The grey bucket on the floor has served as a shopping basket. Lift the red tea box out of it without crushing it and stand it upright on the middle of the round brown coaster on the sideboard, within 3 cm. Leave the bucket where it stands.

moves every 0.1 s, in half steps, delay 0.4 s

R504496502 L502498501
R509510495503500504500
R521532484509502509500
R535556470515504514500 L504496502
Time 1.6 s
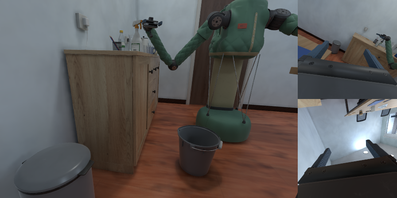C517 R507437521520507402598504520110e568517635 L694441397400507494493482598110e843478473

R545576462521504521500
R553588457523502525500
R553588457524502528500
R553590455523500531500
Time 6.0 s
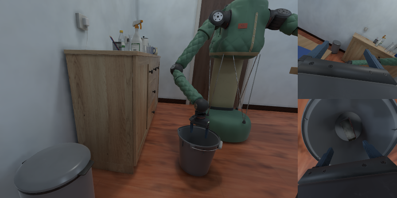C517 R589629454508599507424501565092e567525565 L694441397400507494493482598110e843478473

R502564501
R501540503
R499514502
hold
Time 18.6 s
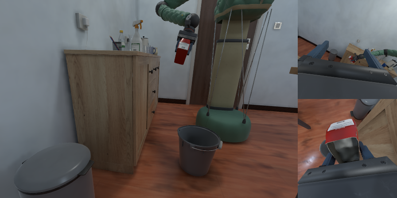C517 R546487467469588463405476522065e524389598 L694353397400507494493482598110e843390473

R407430539510492512500
R402438541512492512500
R403450543515494514500
R397460545523496516500
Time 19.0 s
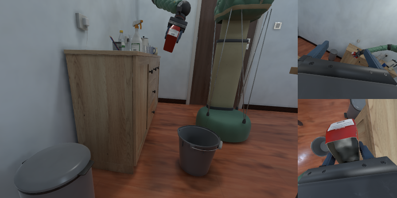C517 R528470474464587466407467514065e515364601 L694353397400507494493482598110e844390473

R394468548530498517500
R401480547534498517500
R405486549538500514500
R413494546540502509500
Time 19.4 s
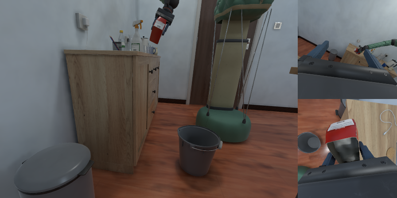C517 R503458484456587478411455503065e511342602 L694353397400507494493482598110e844390473

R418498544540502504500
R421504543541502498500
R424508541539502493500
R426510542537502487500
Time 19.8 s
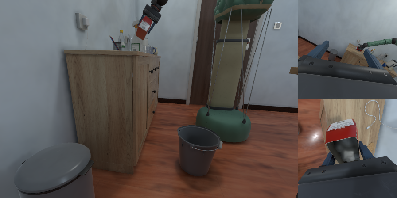C517 R482457494449586502414449489065e511341601 L694353397400507494493482598110e844390473

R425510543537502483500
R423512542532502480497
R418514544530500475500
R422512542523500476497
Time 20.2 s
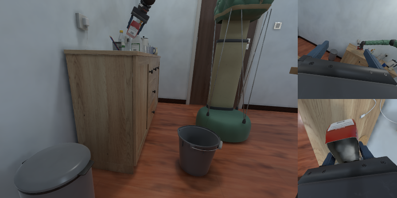C517 R466459502454585525411459478063e512351599 L694353397400507494493482598110e844390473

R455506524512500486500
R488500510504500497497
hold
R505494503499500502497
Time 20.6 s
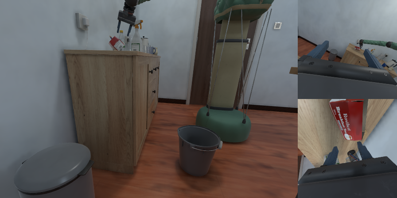C517 R448462511470585544406481472057e514363593 L694353397400507494493482598110e844390473

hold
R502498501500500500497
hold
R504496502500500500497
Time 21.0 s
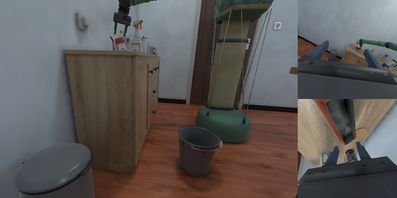C517 R447462512471584545406483472051e515364592 L694353397400507494493482598110e844390474

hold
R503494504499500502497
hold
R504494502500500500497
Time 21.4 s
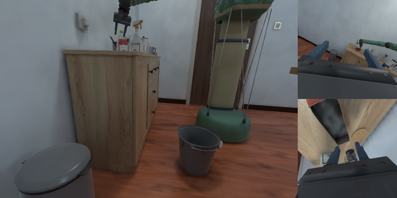C517 R447463512471584546406483472045e515365592 L694353396400507494493482598110e844390473

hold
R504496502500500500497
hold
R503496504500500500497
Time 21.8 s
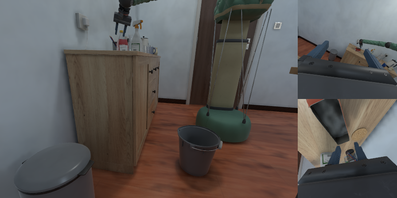C517 R447462512471584545406483472039e515364592 L694353397400507494493482598110e844390474

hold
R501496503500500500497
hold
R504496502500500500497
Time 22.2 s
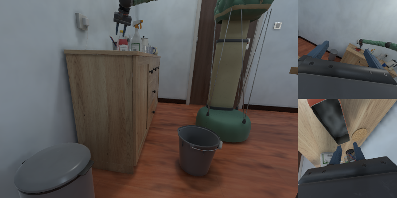C517 R447463512471584546406483471033e515365592 L694353396400507494493482598110e844390473

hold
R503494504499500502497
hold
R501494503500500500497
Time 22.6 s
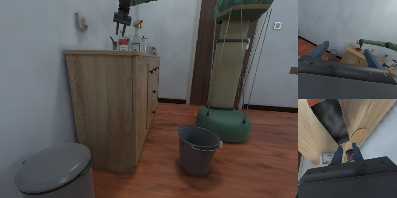C517 R447463512471584546406483471027e515365591 L694353397400507494493482598110e844390473

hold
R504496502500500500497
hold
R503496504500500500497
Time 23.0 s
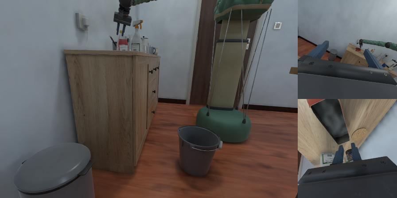C517 R447462512471584546406483471021e515365592 L694353397400507494493482598110e844390473

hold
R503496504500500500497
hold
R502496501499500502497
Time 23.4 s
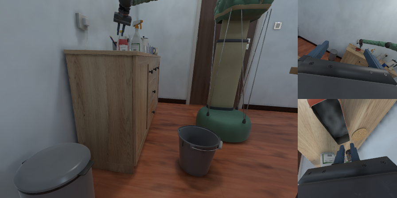C517 R447463512471584546406483471015e515365592 L694353397400507494493482598110e844390473

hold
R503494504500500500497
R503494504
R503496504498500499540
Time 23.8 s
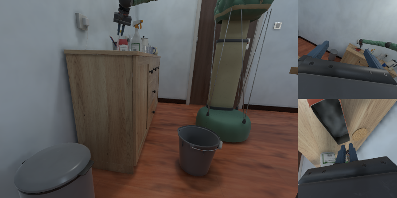C517 R447463512471584546406483471008e515365592 L694353397400507494493482598110e844390473

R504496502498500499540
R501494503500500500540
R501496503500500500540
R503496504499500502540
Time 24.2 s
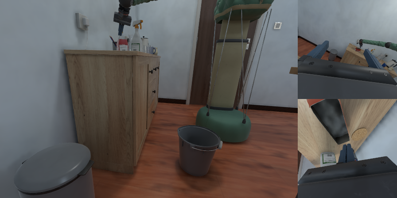C517 R447463512471584545406483471001e515365592 L694353397400507494493482598110e844390473

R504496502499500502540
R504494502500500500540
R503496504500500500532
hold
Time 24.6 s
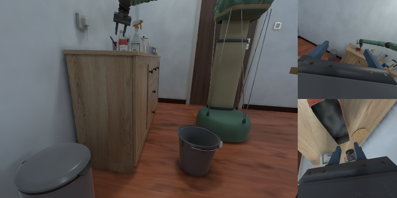C517 R447463512471584545406483471044e515364592 L694353397400507494493482598110e844390473

hold
hold
R504500496502500496500
R508508488504500491500
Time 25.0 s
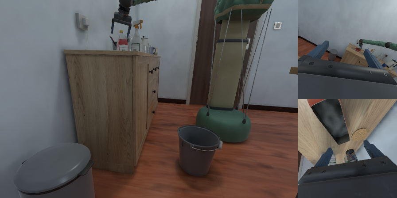C517 R447463512471584545406483471098e515364592 L694353397400507494493482598110e844390473

R513520482506498483500
R516528477508496479497
R516540477508498484500
R515556478504498491500
R512562486502498496497
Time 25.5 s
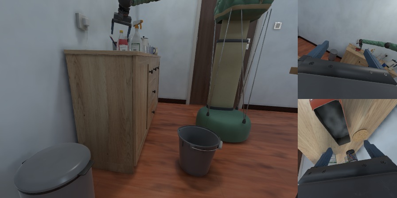C517 R448464510475585547405488471098e516370587 L694353397400507494493482598110e844390473

R505554494
R504542497499500502497
R504528500 L503496504
R504514502499500502497
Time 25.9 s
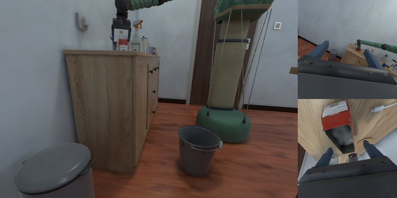C517 R451476505484585550405500469092e521382578 L694353396400507494493482598110e844390473

hold
R502496501500500500497
hold
R504496502500500500497
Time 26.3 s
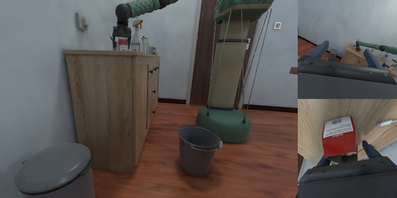C517 R451485504483585551405500469086e523387574 L694353397400507494493482598110e844390473

R503496504
R503496504500500500497
hold
R504496502499500502497
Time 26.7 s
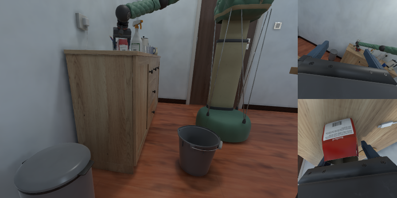C517 R451485503484585551405500469080e523387574 L694353397400507494493482598110e844390473

hold
R501494503500500500497
R501494503
R504496502500500500497
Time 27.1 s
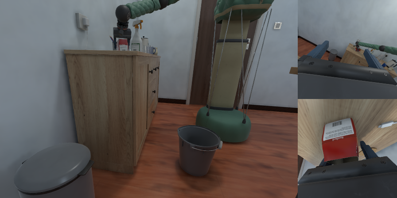C517 R451485503484585551405500469074e523387574 L694353397400507494493482598110e844390473

R504496502
R501496503500500500497
hold
R504494502498500499497
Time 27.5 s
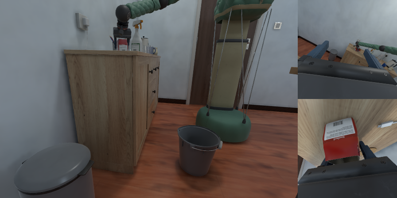C517 R451485503483585551405500469068e523387574 L694353397400507494493482598110e844390473

hold
R503496504499500502497
hold
hold
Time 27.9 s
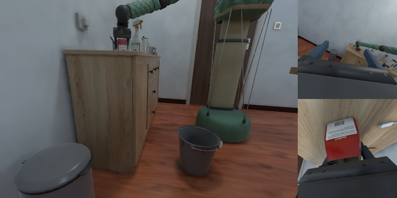C517 R451485503484585551405500469066e523387574 L694353397400507494493482598110e844390473

hold
hold
R503494504
R504494504
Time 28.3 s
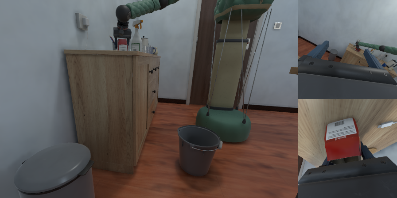C517 R451485503483585550405500469065e523387574 L694353397400507494493482598110e844390473

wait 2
R501476503
R496458507
R480442523
R461442539
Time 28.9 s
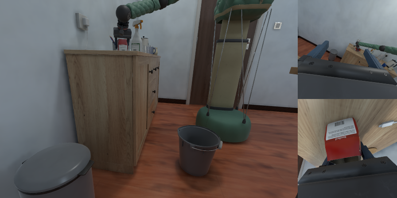C517 R451485504483585550405500469065e523386575 L694353397400507494493482598110e844390473

R446458551
R437480560
R431494562
R432496560
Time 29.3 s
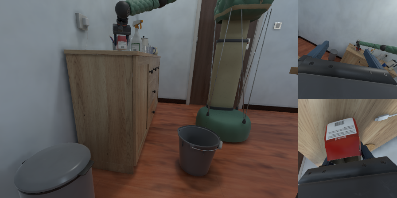C517 R448477507483585550405500469065e520380580 L694353396400507494493482598110e844390473

R434496561
R436498562
R446508551
R456516543
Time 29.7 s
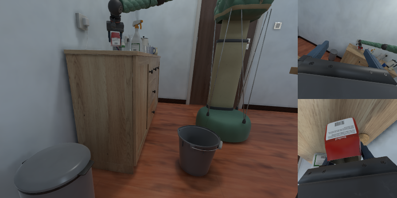C517 R431474520484585550405500469065e519378581 L694353397400507494493482598110e844390473

R479520525
R494518513 L504498502
R502510505
hold
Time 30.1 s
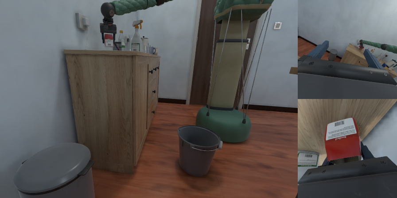C517 R419476531484585550405500469065e520380576 L694353397400507494493482598110e844390473

hold
hold
hold
hold
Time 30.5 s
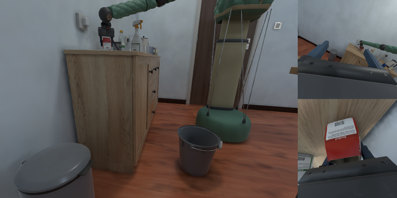C517 R417480533483585550405500469065e521382573 L694353396400507494493482598110e844390474

R506494501
hold
hold
hold
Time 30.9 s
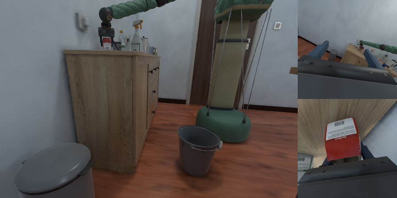C517 R417480533483585550405500469065e521382573 L694353397400507494493482598110e844390473

R504496504
R503500504
R504504502
R505504503
R504504504
R503504504
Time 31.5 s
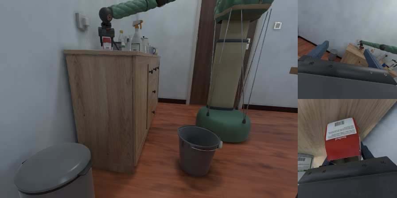C517 R417481533483585550405500469065e522383573 L694353397400507494493482598110e844390474

R505504503
R505504503
R504504504
R505492503
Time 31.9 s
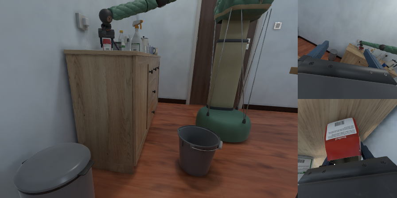C517 R417483533483585550405500469065e522384570 L694353397400507494493482598110e844390474

hold
hold
hold
hold
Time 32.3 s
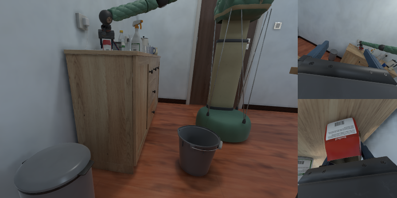C517 R417484532483585550405500469065e523385569 L694353397400507494493482598110e844390473

hold
R504494504500500500527
R504494504
hold
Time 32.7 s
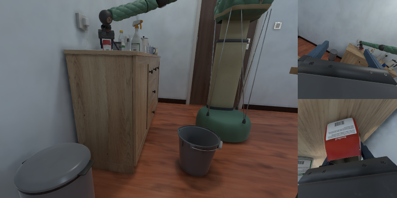C517 R417484532483585550405500469065e523385570 L694353397400507494493482598110e844390474

hold
R507488499
R511462483
R516436468
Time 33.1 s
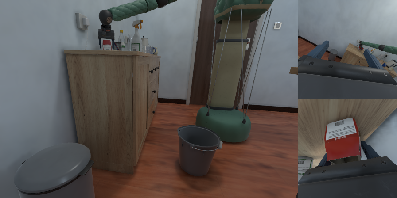C517 R417483532483585550405500469092e523385570 L694353397400507494493482598110e844390474

R524416456
R534408450500500500518
R546414447
R560426447
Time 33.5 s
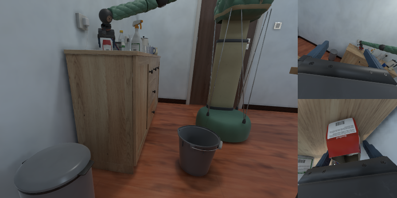C517 R418479529483585550405500469092e521381573 L694353397400507494493482598110e844390474

R568436449
R570442452
R562454459
R545466473
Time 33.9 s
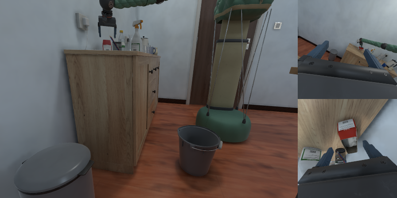C517 R426461518483585550405500468107e517373580 L694353397400507494493482598110e844390474

R524480487
hold
hold
hold
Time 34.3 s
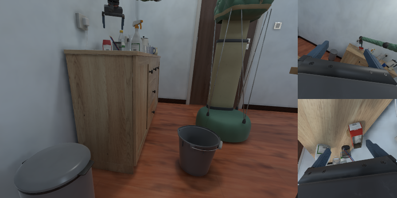C517 R439451508483585550405500468110e516369583 L694353397400507494493482598110e844390473

hold
hold
R503496504
hold
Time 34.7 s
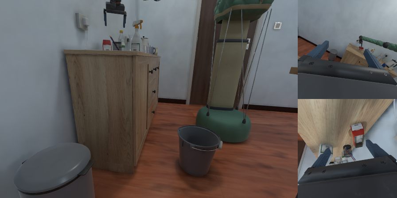C517 R440450507483585550405500469110e516369583 L694353397400507494493482598110e844390473

hold
hold
hold
hold
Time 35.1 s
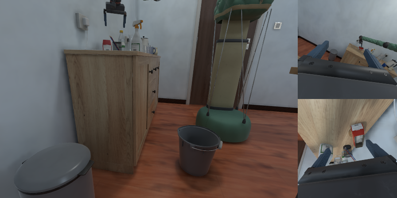C517 R440450507483585550405500469110e516369583 L694353397400507494493482598110e844390474

hold
hold
hold
hold
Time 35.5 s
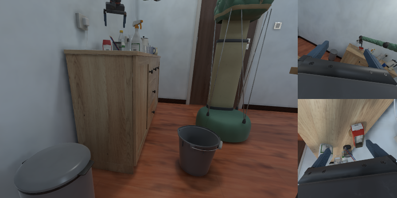C517 R440450507483585550405500469110e516369583 L694353397400507494493482598110e844390473

done
